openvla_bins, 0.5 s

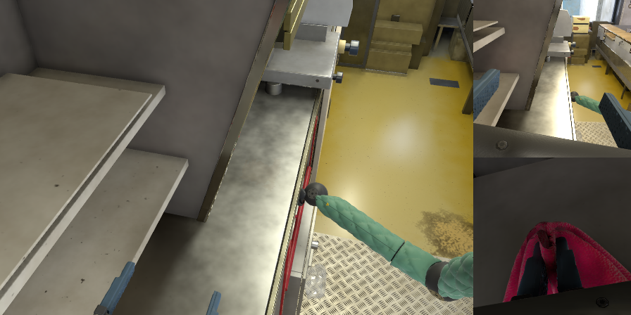R 106 171 1655, -89 17 43, 23 -63 74, 10. L -87 172 561, 23 -57 79, 95 32 -4, 110. Camera 1928, 0 -76 -65

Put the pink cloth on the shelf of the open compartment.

56 138 147 126 129 124 14 128 128 128 128 128 128 255
